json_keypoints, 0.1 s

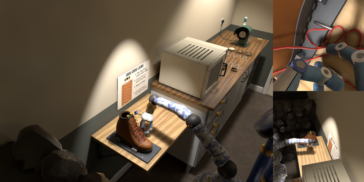R 665 -64 847, 8 45 -89, -16 -88 -45, 33, tips 0 28 102, 20 12 146, -19 12 146. Base. Camera 121 1125 2038, 38 -75 -54, -87 -48 5
{"arm": {"points": [655.7, -117.9, 954.0, 669.0, -41.0, 859.0, 660.5, -87.3, 835.0], "thumb": [0.0, 27.9, 101.9], "index": [19.6, 11.6, 146.4], "middle": [-19.4, 11.6, 146.3]}, "base": [0.0, 0.0, 0.000]}

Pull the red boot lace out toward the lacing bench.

{"arm": {"points": [653.8, -118.6, 955.6, 667.1, -41.5, 860.8, 658.7, -87.7, 836.7], "thumb": [0.0, 27.8, 101.9], "index": [19.6, 11.9, 146.4], "middle": [-19.5, 11.7, 146.2]}}
